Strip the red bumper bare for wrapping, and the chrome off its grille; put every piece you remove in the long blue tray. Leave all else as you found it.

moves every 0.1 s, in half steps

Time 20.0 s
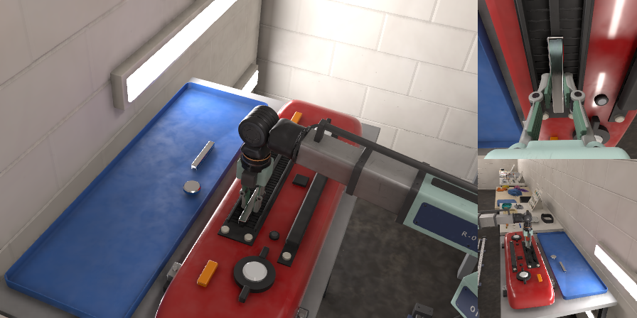C539 R525726488500600500593500463017e547670476

R502458500
R500470500
R500482500
hold
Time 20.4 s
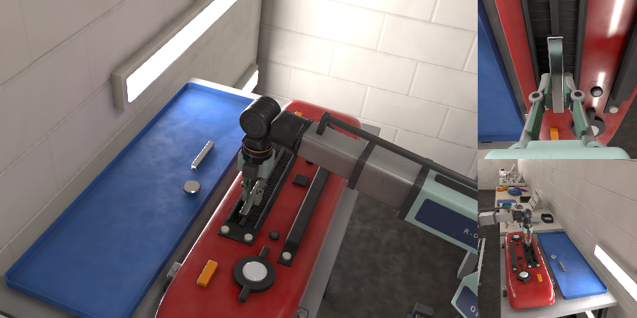C539 R526719488500600500593500463017e547665476

hold
hold
R474494503
R446492507
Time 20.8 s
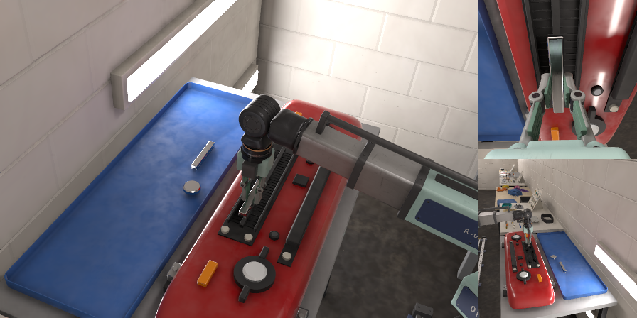C539 R525719488500600500593500463017e547665476

R411504511
R391522516
R381538517
R377548517
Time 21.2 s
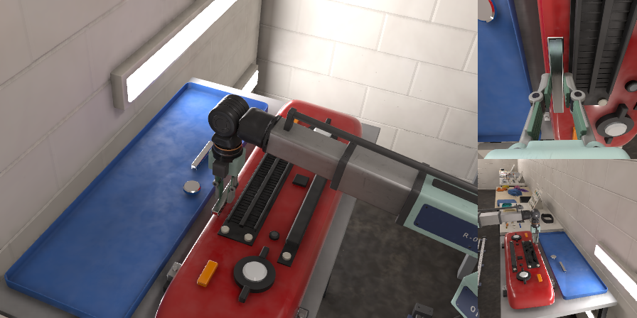C539 R507722490501600500593499463017e531667479

R379554515
R379556515
R381558515
R383562517500502502500
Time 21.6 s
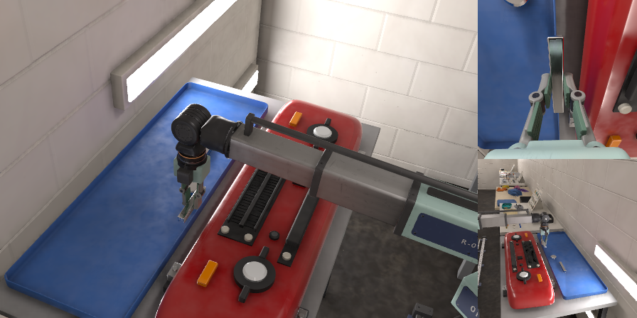C539 R487731493501600500593499463017e512674482

R385564516
R389566514
R403562512
R423556510
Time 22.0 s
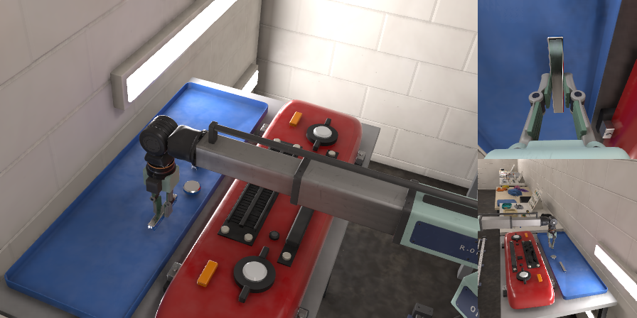C539 R471741495500600500593500462017e494683485

R452546506
R476534503
R494522501
R500512500500500500513
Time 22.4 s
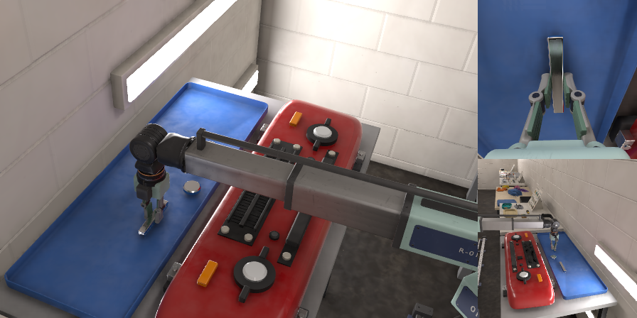C539 R465747496500600500593500462017e489689486

hold
R500502500
hold
hold
hold
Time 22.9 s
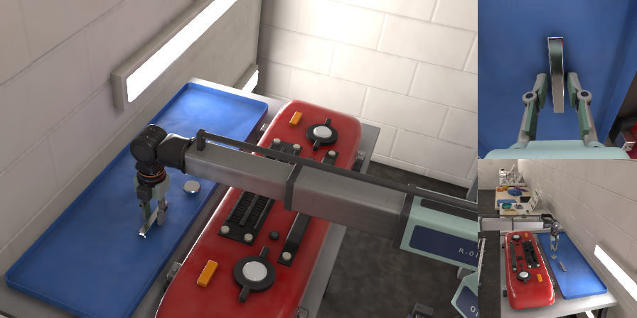C539 R465748496500600500593500462030e489690486

R504470500
R511440495
R538416479
R569412459
